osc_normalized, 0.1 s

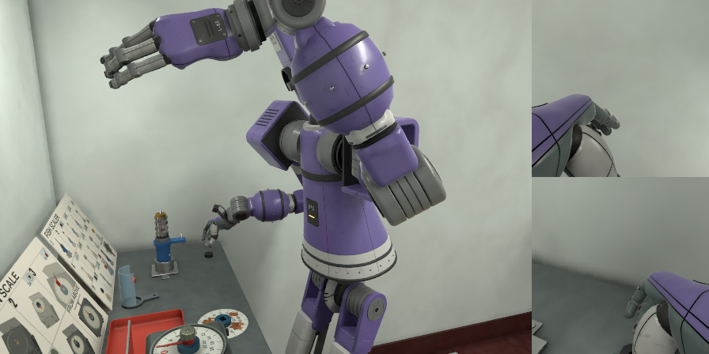R 189 -490 55, 51 -6 -86, -13 -99 -1, 29, tips 16 16 107, 16 78 108, 6 43 74, -10 40 66. L 507 246 677, 32 -86 -40, -93 -36 3, 96, tips 15 12 123, 21 -106 124, 4 -106 125, -13 -107 122. Base. Camera 638 832 648, -46 -85 -24, -88 48 -1

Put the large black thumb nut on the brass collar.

[-0.018, -0.002, -0.054, 0.000, 0.000, 0.000, 0.38, 0.000, 0.000, 0.000, 0.000, 0.000, 0.000, 0.000, 0.000, 0.000, 0.000, 0.000, 0.000, 0.000, 0.000, 0.000, 0.000, 0.000, 0.000, -1.00, 0.000, 0.000, 0.000, 0.000, 0.000, 0.000, 0.000, 0.000, 0.000, 0.000, 0.000, 0.000, 0.000, 0.000, 0.000]
